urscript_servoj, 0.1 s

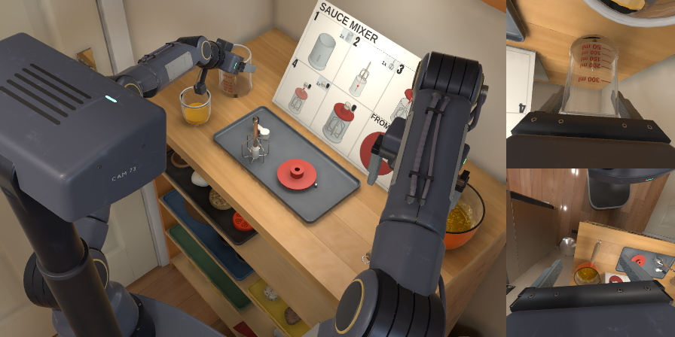R joints -8 8 9 72 -21 105 12, 405 -245 370, 0 0 -100, 0 100 0, 110. L joints 14 62 2 41 -3 25 -24, 819 352 83, 76 -4 -64, 5 100 0, 89. Torso joints 527. Base. Camera -186 -328 1065, 55 34 -76, 53 -85 0
servoj([-0.1412, 0.1395, 0.1535, 1.2644, -0.3681, 1.8263, 0.2159]) # right
rq_move(0) # right
servoj([0.2459, 1.0859, 0.0360, 0.7221, -0.0519, 0.4294, -0.4219]) # left
rq_move(50) # left
set_torso([0.527])
set_base([0.000, 0.000, 0.0000])

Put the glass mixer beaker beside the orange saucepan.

servoj([-0.1412, 0.1378, 0.1535, 1.2661, -0.3679, 1.8259, 0.2160]) # right
servoj([0.2366, 1.0692, 0.0303, 0.7170, -0.0530, 0.4493, -0.4126]) # left
rq_move(73) # left
set_base([0.000, 0.000, -0.0005])
